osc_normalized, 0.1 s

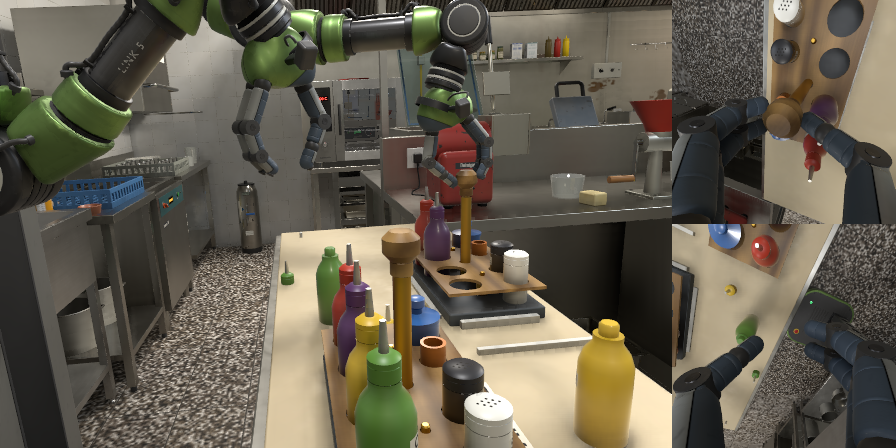R 415 -222 1184, 0 0 -100, -88 -47 0, 38, tips 0 -28 145, 12 27 147, -12 26 146. L 713 -37 1123, 31 -2 -95, -95 2 -31, 29, tips 0 23 144, 12 -22 146, -12 -22 146. Base. Camera 415 -814 1238, 9 97 -23, 99 -11 -5

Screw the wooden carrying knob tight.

[0.000, 0.000, 0.000, 0.000, 0.000, 0.000, 0.40, 0.000, 0.000, 0.000, 0.000, 0.000, 0.000, 0.000, 0.000, 0.000, 0.003, 0.005, 0.000, 0.007, 0.001, -0.354, 0.79, 0.000, 0.000, 0.000, 0.000, 0.000, 0.000, 0.000, 0.000, 0.000, 0.000, 0.000, 0.000]
